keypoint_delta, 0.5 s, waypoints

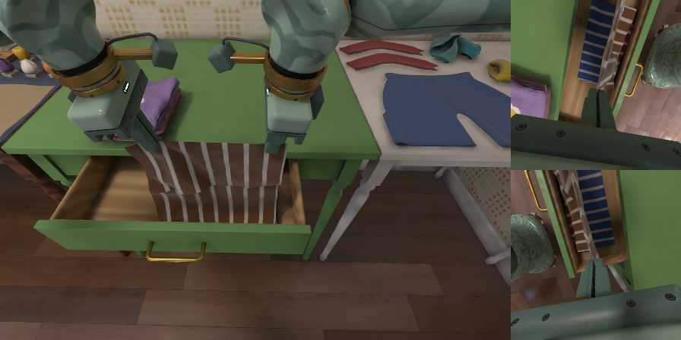R 27 269 281, -12 98 15, 1 -15 99, 2. L -170 265 283, 12 98 16, 1 16 -99, 2. Base. Head 0 50. Camera 1197, 0 77 64, 100 0 0

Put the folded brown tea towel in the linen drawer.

R500507509500499513499499504 L500507510500499513500500504 B500500500
